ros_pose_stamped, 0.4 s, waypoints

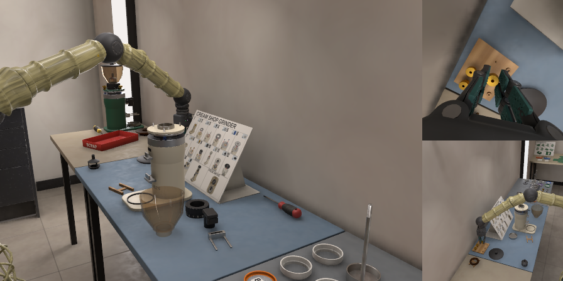R 974 -360 76, 0 0 -100, -96 27 0, 21. Base. Camera -569 -1347 594, 85 46 -27, 47 -88 -1
pose: {position: {x: 0.9741, y: -0.3601, z: 0.0761}, orientation: {x: -0.606, y: 0.795, z: 0.000, w: 0.002}}
gripper: {position: 0.0210}
base: {forward: 0.0000, left: 0.0000, turn_left: 0.000}

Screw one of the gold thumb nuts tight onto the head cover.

pose: {position: {x: 0.9318, y: -0.3576, z: 0.1237}, orientation: {x: -0.447, y: 0.895, z: -0.001, w: -0.001}}
gripper: {position: 0.0004}
base: {forward: 0.0002, left: 0.0000, turn_left: 0.000}
